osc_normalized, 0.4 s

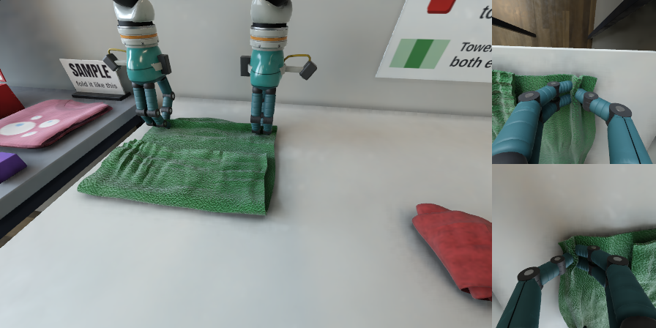R 566 -37 839, 0 0 -100, -99 17 0, 0, tips 0 -8 142, 12 8 145, -12 10 144. L 595 184 838, 0 1 -100, 98 -18 0, 1, tips 0 9 142, 12 -9 144, -12 -9 145. Base. Head 0 40. Camera 193 0 1048, 77 0 -64, 0 -100 0

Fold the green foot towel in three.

[-0.042, 0.004, 0.118, -0.008, -0.022, -0.001, 1.00, 0.000, 0.000, 0.000, 0.000, 0.000, 0.000, 0.000, 0.000, 0.000, -0.037, 0.005, 0.119, 0.001, -0.030, -0.002, 1.00, 0.000, -0.011, -0.002, 0.000, 0.008, -0.003, 0.000, 0.010, -0.001, 0.000, 0.000, 0.000, 0.000, 0.000]
